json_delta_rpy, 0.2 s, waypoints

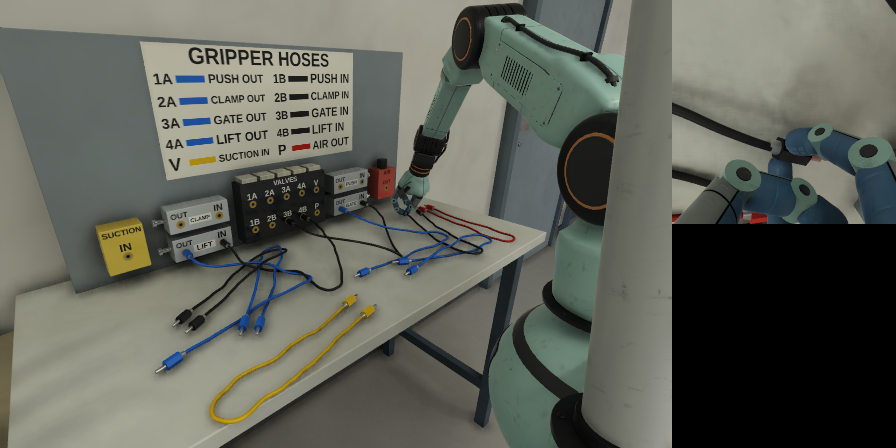R 576 -349 27, 34 -9 -94, 91 -24 35, 19, tips 0 28 99, 12 3 143, -12 4 143. Base. Camera -104 485 413, 72 -58 -37, -63 -78 -1

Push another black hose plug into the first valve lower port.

{"arm": {"position": {"x": -10.8, "y": 9.2, "z": 31.3}, "rotation": {"roll": 0.3, "pitch": 1.0, "yaw": 12.4}, "grip": 0.03, "thumb": {"thumb_x": 0.0, "thumb_y": -0.1, "thumb_z": 0.6}, "index": {"index_x": -13.7, "index_y": -2.0, "index_z": -7.6}, "middle": {"middle_x": 14.4, "middle_y": -1.9, "middle_z": -7.7}}, "base": {"forward": 0.0, "left": 0.1, "turn_left": 0.0}}
